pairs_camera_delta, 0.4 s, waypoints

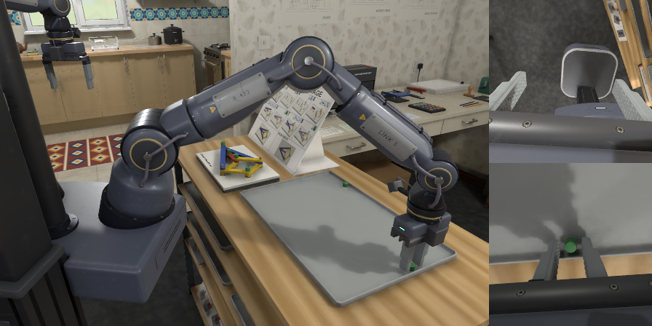R 363 215 728, 1 90 43, 91 -19 36, 28. L -529 -240 1028, 2 91 42, 99 4 -14, 110. Base. Camera 536, -2 -91 -42

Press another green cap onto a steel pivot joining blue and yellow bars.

R: position x=-1 y=+4 z=+1 rotation rx=+0.0 ry=+0.0 rz=-0.1 grip=-28 | L: position x=+0 y=+0 z=+0 rotation rx=+0.0 ry=+0.0 rz=-0.1 | base forward=+0 left=+0 turn_left=+0.0
